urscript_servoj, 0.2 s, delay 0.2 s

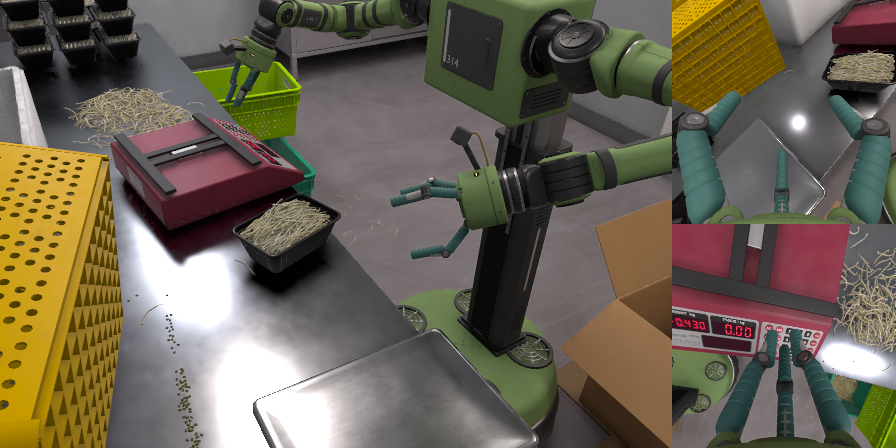R joints -6 67 16 121 -120 80 -27, 458 -420 157, 52 -3 -86, 65 -63 42, 18. L joints 54 99 -74 129 -40 4 -55, 473 274 234, 76 -55 -34, -56 -82 7, 102. Torso joints 705. Camera 906 830 714, -41 -71 -58, -86 50 0
servoj([-0.1130, 1.1771, 0.2739, 2.1078, -2.0867, 1.4031, -0.4789]) # right
rq_move(211) # right
servoj([0.9507, 1.7211, -1.2833, 2.2449, -0.6956, 0.0725, -0.9645]) # left
rq_move(0) # left
set_torso([0.705])

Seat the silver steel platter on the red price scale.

servoj([-0.3128, 1.1606, 0.4107, 2.0668, -2.2292, 1.3708, -0.6859]) # right
rq_move(236) # right
servoj([1.4417, 1.7029, -1.9582, 2.2736, -0.9594, -0.2304, -0.7553]) # left
